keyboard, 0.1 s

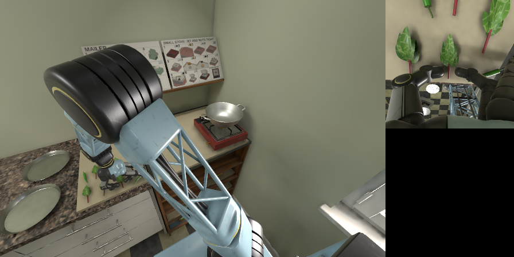R -370 702 413, 5 100 4, 83 -7 55, 21, tips 0 -23 157, 30 125 157, 0 21 160, -30 125 157. Camera 724, 0 63 78, 100 0 0

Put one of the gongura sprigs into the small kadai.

> x4 thumb 0 3 1 middle 0 -3 0
